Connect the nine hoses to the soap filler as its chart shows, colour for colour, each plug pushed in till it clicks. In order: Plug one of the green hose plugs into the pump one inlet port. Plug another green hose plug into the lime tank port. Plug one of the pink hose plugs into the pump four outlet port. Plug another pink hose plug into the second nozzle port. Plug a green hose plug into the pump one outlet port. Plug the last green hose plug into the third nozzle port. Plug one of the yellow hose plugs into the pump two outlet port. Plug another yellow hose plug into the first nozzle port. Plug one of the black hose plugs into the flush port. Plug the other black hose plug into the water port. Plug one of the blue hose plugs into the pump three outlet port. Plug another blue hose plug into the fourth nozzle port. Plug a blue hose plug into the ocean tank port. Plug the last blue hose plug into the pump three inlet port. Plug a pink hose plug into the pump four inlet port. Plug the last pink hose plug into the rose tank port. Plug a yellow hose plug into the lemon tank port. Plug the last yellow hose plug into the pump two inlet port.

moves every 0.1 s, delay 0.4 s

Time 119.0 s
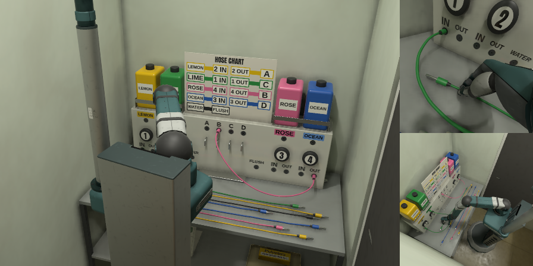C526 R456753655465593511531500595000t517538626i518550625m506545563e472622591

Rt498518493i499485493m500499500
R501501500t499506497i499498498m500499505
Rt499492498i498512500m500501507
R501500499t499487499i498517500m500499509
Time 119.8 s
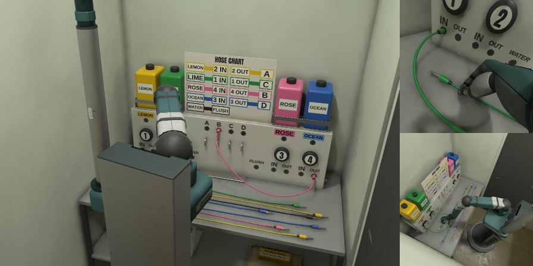C526 R456753655466593511531500595000t516537624i516555625m506545568e473622591

R487494502505507510500
R486496503506508511500
R486497503506508512500t500501500
R486499503506507512500
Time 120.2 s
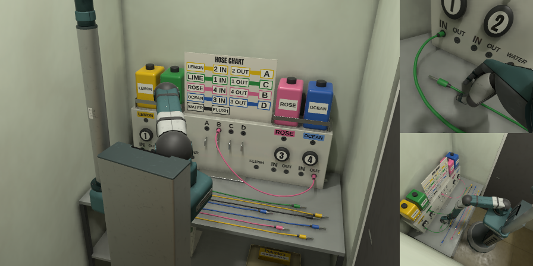C526 R455749655464592513532500595017t515524624i515568625m506543574e472619591

R486500502506507512500
R485500503506507513500
R488500502504505510500
R494501501502502505500
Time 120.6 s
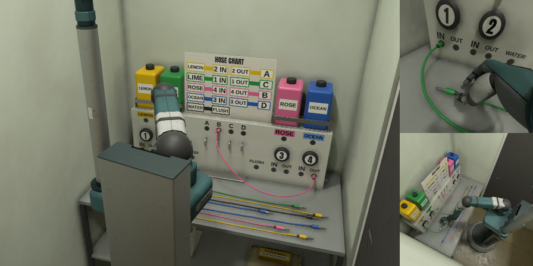C526 R449747657452584524543499590015t515526624i515568625m506543574e469622591

hold
hold
hold
R500499500498497495500
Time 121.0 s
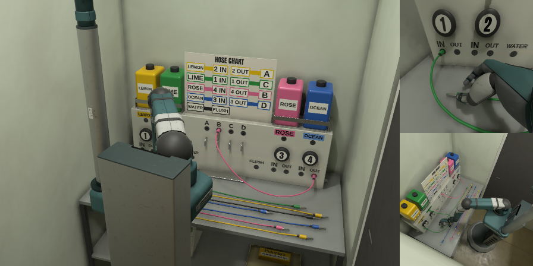C526 R444747658442574533550500587014t515526624i515568625m506543574e467626591

R500498501495493490500
R500498502494491488500
R500498502494491488500
R500498501494490488500
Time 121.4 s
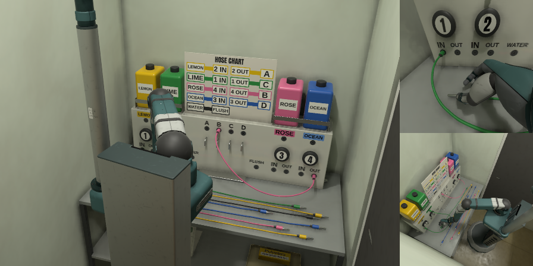C526 R443747658442574533550500587014t515526624i515568625m506543574e467625590

R500498501495490489500
R500499500496494493500
hold
hold
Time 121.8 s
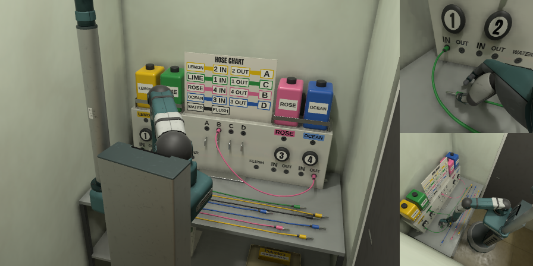C526 R444747658452585521539499592014t515526624i515568625m506543574e467621590

hold
R499501498500498498500t500499500i500501500
R498503497499496497500
R498506498499496496500
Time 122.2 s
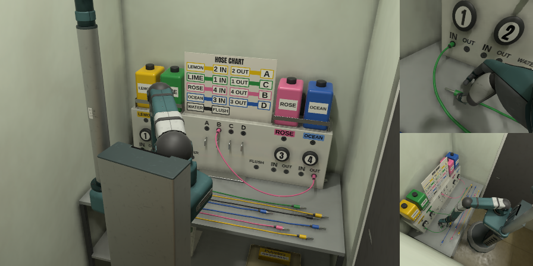C526 R444747658458590514532500595014t515526624i515568625m506543574e467619590

R499508499499497497500
R500509500499498498500
R500510500
R500510500
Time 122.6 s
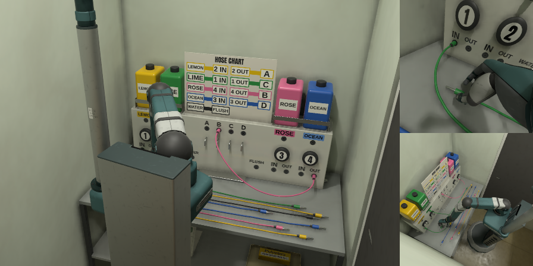C526 R444748657461591511528500596016t515525624i515569625m506543574e466620590

R500510500
hold
hold
Rt500504500i501497500
